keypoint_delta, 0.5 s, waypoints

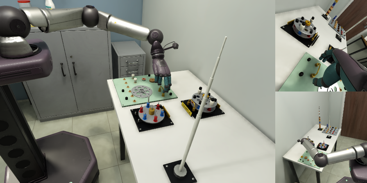R 140 441 688, -1 100 0, 30 0 -96, 62, tips 15 8 125, 24 85 126, 7 85 126, -10 40 66, -22 39 60. Base. Camera 486, 2 57 82, 100 -4 0

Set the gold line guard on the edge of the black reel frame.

R500527500500500495498500504t500500500i500500500m500500500r500500500l500501499 B500501500
